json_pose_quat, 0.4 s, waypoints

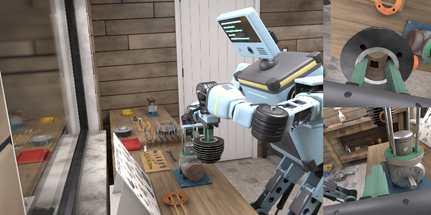R 386 -193 158, 3 98 -18, 100 -3 0, 0. L 446 127 257, 0 -1 -100, -4 -100 1, 34. Base. Camera 840 1206 672, -18 -96 -23, -98 20 -6
{"right": {"position": [0.386, -0.193, 0.158], "rotation": [0.447, -0.552, -0.534, -0.459], "gripper": 0.000}, "left": {"position": [0.446, 0.127, 0.257], "rotation": [0.004, 1.000, -0.020, 0.000], "gripper": 0.034}, "base": [0.000, 0.000, 0.000]}

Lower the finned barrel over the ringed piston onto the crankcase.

{"right": {"position": [0.385, -0.193, 0.158]}, "left": {"position": [0.459, 0.071, 0.342], "rotation": [0.008, 1.000, -0.016, 0.003], "gripper": 0.060}}
